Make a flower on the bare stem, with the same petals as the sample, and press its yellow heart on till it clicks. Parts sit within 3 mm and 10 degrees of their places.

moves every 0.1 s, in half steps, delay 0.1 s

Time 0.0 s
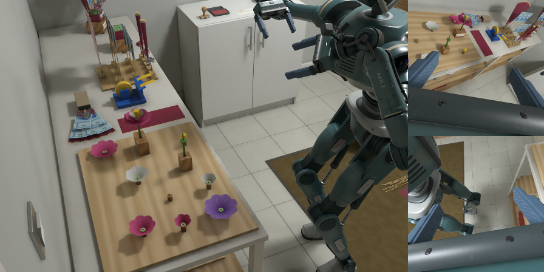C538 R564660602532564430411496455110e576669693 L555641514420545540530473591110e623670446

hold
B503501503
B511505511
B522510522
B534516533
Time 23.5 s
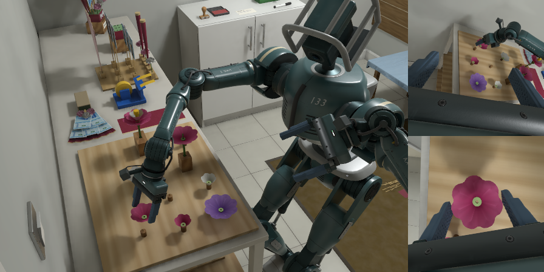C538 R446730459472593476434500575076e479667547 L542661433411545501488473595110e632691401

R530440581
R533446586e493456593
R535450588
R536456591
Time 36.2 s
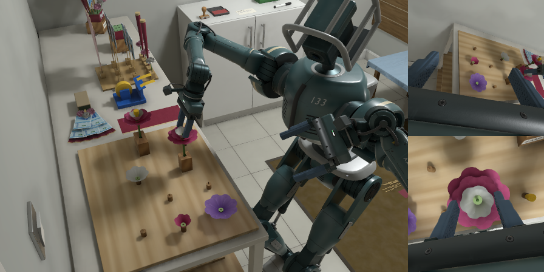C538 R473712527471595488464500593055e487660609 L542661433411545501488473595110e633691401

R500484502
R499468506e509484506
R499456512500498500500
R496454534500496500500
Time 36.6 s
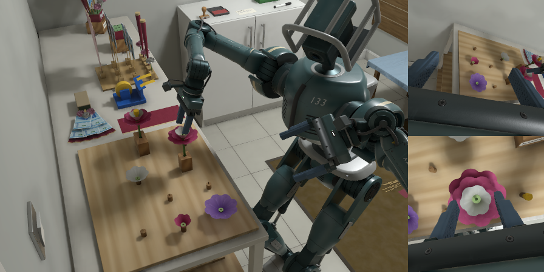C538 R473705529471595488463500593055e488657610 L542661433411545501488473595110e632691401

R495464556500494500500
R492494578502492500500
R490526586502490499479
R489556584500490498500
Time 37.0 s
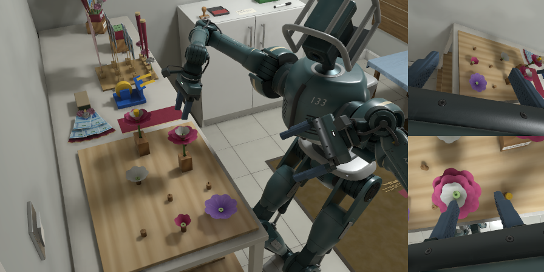C538 R471704544472595487458500591054e496666624 L542661433411545501488473595110e632691401

R490576576500490498500
R492590562502490499500
R493592548502490499500
R496588534502492500500
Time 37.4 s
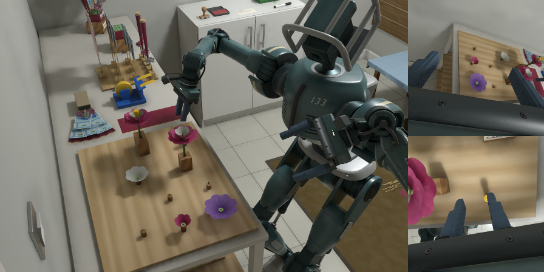C538 R470722557474596485451500587034e508680635 L542661433411545501488473595110e632691401

R499578522502494500500
R499554512
R499530504
R500514502
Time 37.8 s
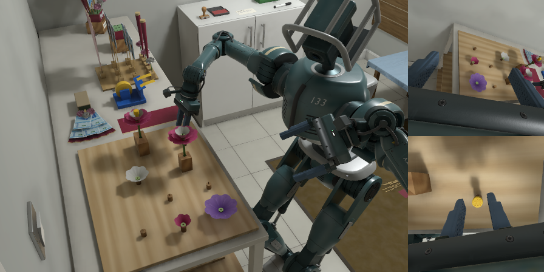C538 R469734560475596485448500586034e512682638 L542661433411545501488473595110e632691401

hold
hold
hold
R500508498
R503516497
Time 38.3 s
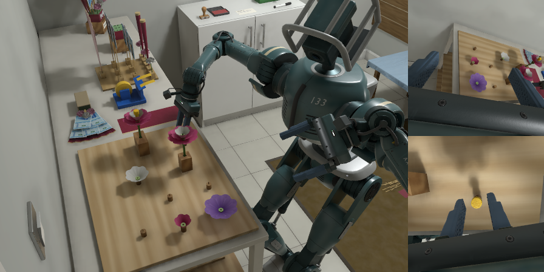C538 R469735560475596485449500586034e512682638 L542661433411545501488473595110e632691401

R505522497
R502522499
R500520500
R500518500
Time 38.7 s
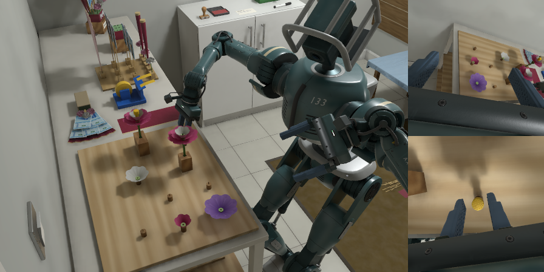C538 R470740560475596485449500586034e512682638 L542661433411545501488473595110e632691401

R500514500
R500510500
R500506500
hold
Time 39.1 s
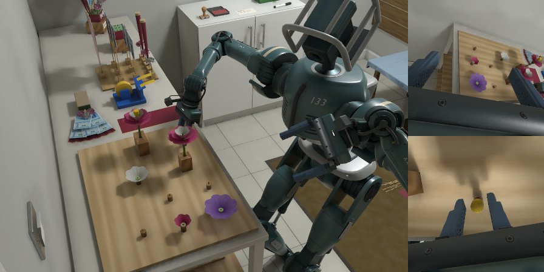C538 R470742560475596485449500586034e511682638 L542661433411545501488473595110e632691401

hold
R500500500500500500466
hold
hold
hold
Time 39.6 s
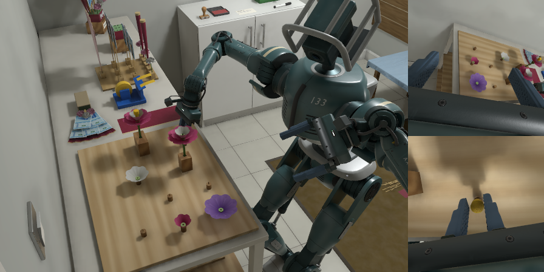C538 R470742560475596485449500586019e511682638 L542661433411545501488473595110e632691401

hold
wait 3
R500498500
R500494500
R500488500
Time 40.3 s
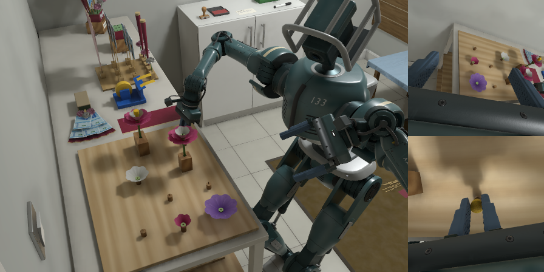C538 R470741560475596485449500586018e511682638 L542661433411545501488473595110e632691401

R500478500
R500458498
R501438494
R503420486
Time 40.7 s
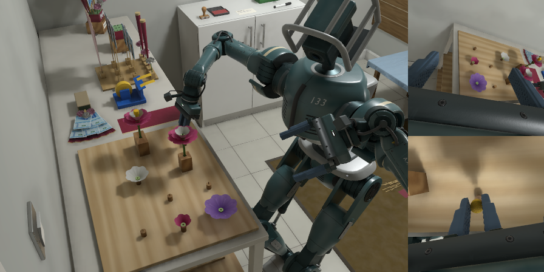C538 R470733560475596485449500586019e511682638 L542661433411545501488473595110e632691401

R503406478
R503404468
R504406456
R505414442498498500500e450440451
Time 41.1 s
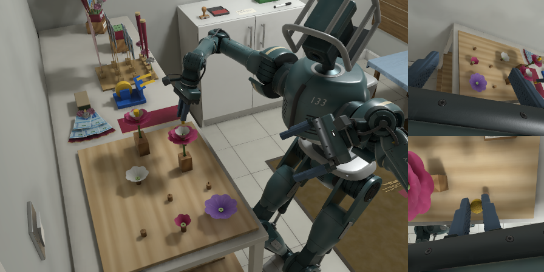C538 R471713553474596485449499586018e503676632 L542661433411545501487473595110e632691401

R507426428 Le498502500
R509444420500500500500
R510464414
R508484424e466448436
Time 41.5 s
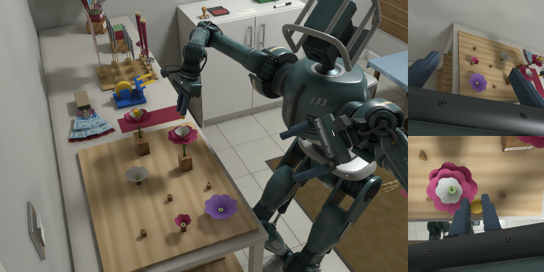C538 R472700536475596486448499586018e492662618 L542661433411545501487473595110e632691401

R505502442e478462452
R502508466e488480473
R500508484e493498488
R499506494
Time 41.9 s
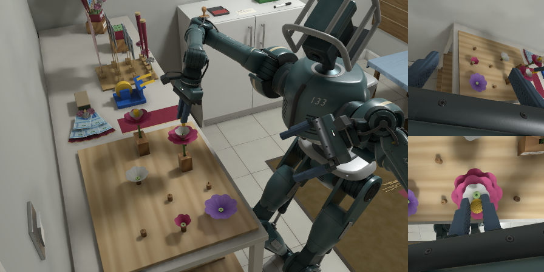C538 R473701528475596485448500586018e489656610 L542661433411545501488473595110e632691401

R500502498
hold
hold
R496506499
R493514496
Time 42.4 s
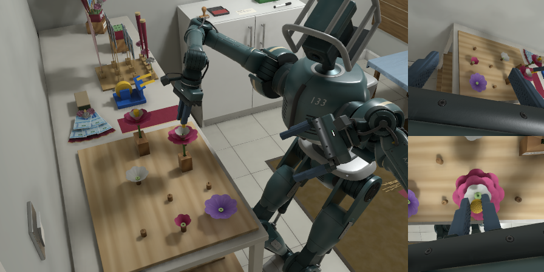C538 R473701527475596485448500586018e488657610 L542661433411545501488473595110e632691401

R493518496
R494520499
R496522499
R500522500
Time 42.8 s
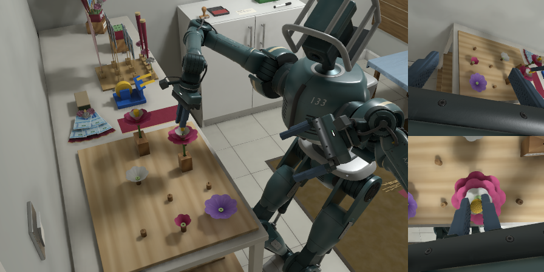C538 R472705527475596485448500586018e488658610 L542661433411545501488473595110e632691401

R500520500
R500518500
R500518500
R500518500
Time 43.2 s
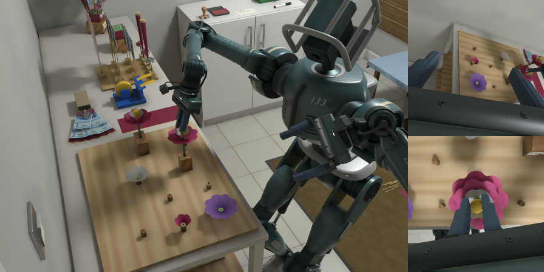C538 R472709527475596485448500586018e487660610 L542661433411545501488473595110e632691401

R500520500
R500524502
hold
hold
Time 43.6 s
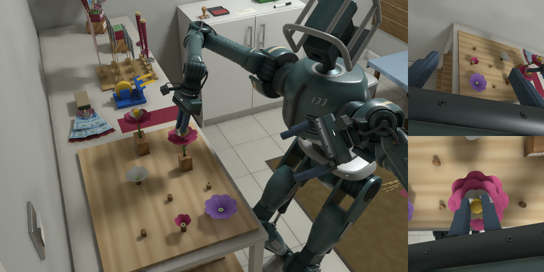C538 R472710526474595484448500585018e487660610 L542661433410545501488473595110e632691401

hold
R500516502
R500510502
R500504502
R500498502
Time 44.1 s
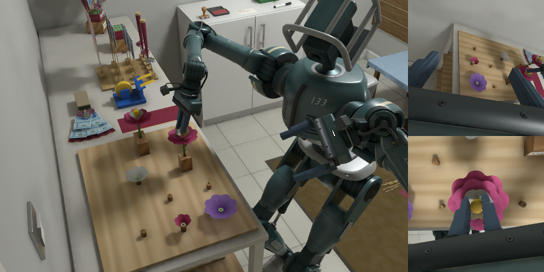C538 R472710527475596485448500586018e487660610 L542661433411545501487473595110e632691401

hold
R498498500500500500510
R500498500500500500506
hold
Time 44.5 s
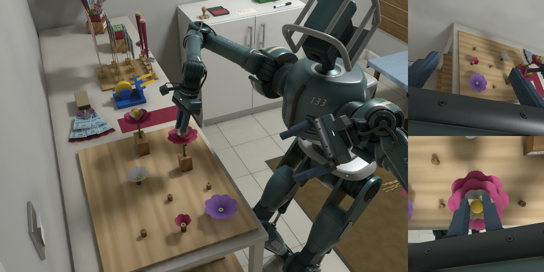C538 R472709527475596485448500586026e487660610 L542661433411545501488473595110e632691401

hold
hold
R500494500
R500484500
R500472502
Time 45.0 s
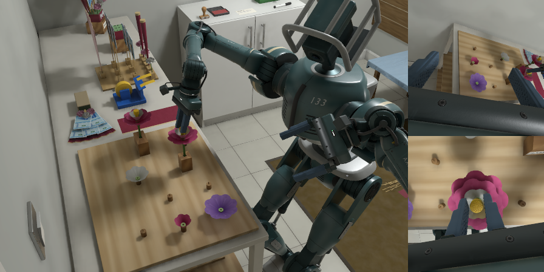C538 R472708527475596485448500586024e488659610 L542661433411545501488473595110e632691401

R496460507e507484504
R487442522e515484516
R481432539500500500521
R473436555
